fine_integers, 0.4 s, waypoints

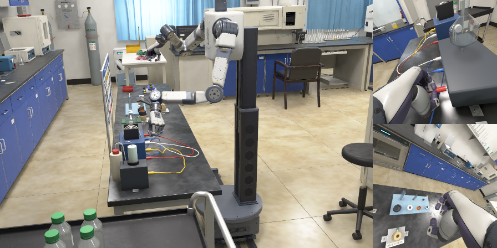R 434 -288 335, 1 0 -100, 84 -55 0, 12, tips 17 28 107, 18 66 108, 6 44 74, -10 40 66, -21 39 60. L 515 331 39, 34 9 -94, 25 -97 0, 0, tips 15 -37 106, 19 -52 108, 7 -44 67, -10 -40 59, -21 -39 54. Base. Camera 585 2205 725, -13 -94 -32, -99 15 -3
43406,-28818,33453,27616,14972,89,1243,1701,2757,10652,1768,6645,10784,609,4355,7422,-969,4017,6586,-2132,3906,5969,51540,33136,3868,-30255,-3903,-5419,0,1498,-3731,10632,1937,-5212,10765,656,-4386,6723,-976,-3983,5950,-2111,-3937,5400,0,0,0

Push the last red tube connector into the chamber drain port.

43166,-28740,33595,27601,14966,116,1245,1708,2751,10653,1767,6637,10786,652,4378,7432,-975,4032,6533,-2100,3911,5949,53670,33075,4267,-29629,-5880,-5484,37,1981,-5399,9578,2250,-3672,9713,659,-4439,6325,-974,-4118,5678,-2110,-4033,5201,-1,0,2
